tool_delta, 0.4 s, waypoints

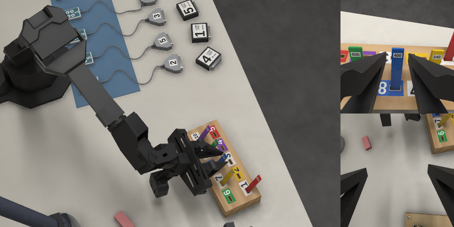R 26 1044 337, -36 76 55, 92 19 35, 66. L 51 1152 561, 74 60 30, 39 -1 -92, 24. Camera 1230, -5 86 51, 100 5 0

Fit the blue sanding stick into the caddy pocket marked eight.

R500500500500500500500 L505499487501500501500
